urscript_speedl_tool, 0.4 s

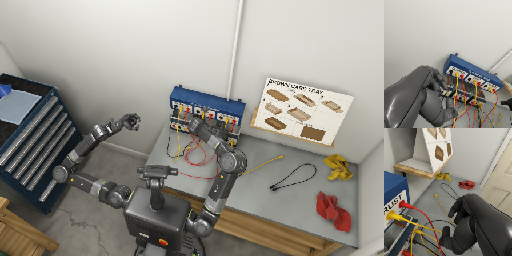R 165 1333 927, 29 89 36, 92 -15 -38, 10, tips 17 29 106, 18 65 108, 6 43 74, -10 40 66, -22 39 59. L -293 1232 933, 91 42 1, 2 0 -100, 10, tips 17 -29 106, 18 -65 108, 6 -43 74, -10 -40 66, -21 -39 59. Base. Camera 1602, -1 81 59, 100 1 0

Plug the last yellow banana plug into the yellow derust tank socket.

speedl(in_tool([0.000, 0.025, 0.011, 0.02, 0.00, 0.01]), a=5) # right
rq_move(229) # right
set_thumb([0.000, 0.000, 0.000]) # right
set_index([0.000, 0.000, 0.000]) # right
set_middle([0.000, 0.000, 0.000]) # right
set_ring([0.000, 0.000, 0.000]) # right
set_little([0.000, 0.000, 0.000]) # right
speedl(in_tool([0.017, 0.007, 0.024, 0.00, -0.02, 0.00]), a=5) # left
rq_move(230) # left
set_thumb([0.000, 0.000, 0.000]) # left
set_index([0.000, 0.000, 0.000]) # left
set_middle([0.000, 0.000, 0.000]) # left
set_ring([0.000, 0.000, 0.000]) # left
set_little([0.000, 0.000, 0.000]) # left
set_base([0.012, -0.115, -0.015])
